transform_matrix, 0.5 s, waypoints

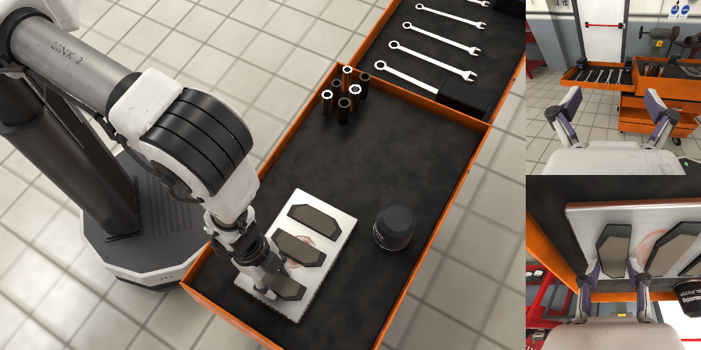R 373 -547 824, 24 -24 -94, 70 71 0, 45. L 462 328 997, 78 -63 -7, -63 -78 -2, 96. Camera 384 -814 1774, 1 47 -88, 97 -21 -10
right matrix: -0.671 0.703 0.237 0.373 0.661 0.712 -0.239 -0.547 -0.337 -0.004 -0.941 0.824; gripper: 0.045
left matrix: 0.043 -0.628 0.777 0.462 -0.060 -0.778 -0.625 0.328 0.997 -0.019 -0.071 0.997; gripper: 0.096

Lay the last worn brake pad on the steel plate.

right matrix: -0.671 0.702 0.237 0.373 0.661 0.712 -0.239 -0.546 -0.337 -0.004 -0.942 0.831; gripper: 0.070
left matrix: 0.042 -0.628 0.777 0.462 -0.059 -0.778 -0.625 0.328 0.997 -0.020 -0.070 0.997
